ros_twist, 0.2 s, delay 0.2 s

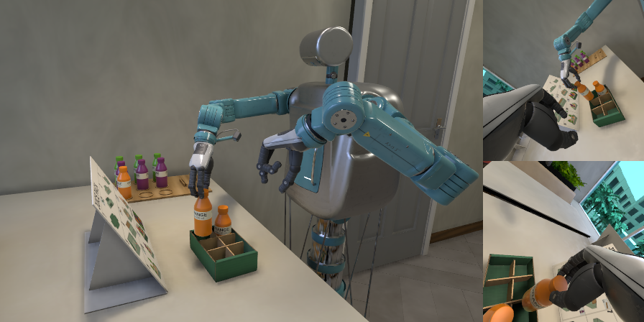R 516 98 1058, -1 0 -100, 60 80 0, 24, tips 15 26 124, 21 66 126, 4 63 125. L 431 377 1171, 10 -17 -98, -49 85 -20, 17, tips 15 -24 124, 15 -70 125, 6 -43 74. Base. Camera 738 991 1408, -34 -90 -27, -94 35 2

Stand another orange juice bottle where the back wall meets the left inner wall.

right_twist: {linear: {x: -0.037, y: 0.157, z: 0.001}, angular: {x: -0.01, y: -0.01, z: 0.17}}
right_gripper: {position: 0.009}
right_thumb: {thumb_x: 0.000, thumb_y: 0.000, thumb_z: 0.000}
right_index: {index_x: 0.000, index_y: 0.000, index_z: 0.000}
right_middle: {middle_x: 0.000, middle_y: 0.000, middle_z: 0.000}
left_twist: {linear: {x: 0.000, y: 0.000, z: 0.000}, angular: {x: 0.00, y: 0.00, z: 0.00}}
left_gripper: {position: 0.017}
left_thumb: {thumb_x: 0.000, thumb_y: 0.000, thumb_z: 0.000}
left_index: {index_x: 0.000, index_y: 0.000, index_z: 0.000}
left_middle: {middle_x: 0.000, middle_y: 0.000, middle_z: 0.000}
cmd_vel: {linear: {x: 0.000, y: 0.000}, angular: {z: 0.00}}
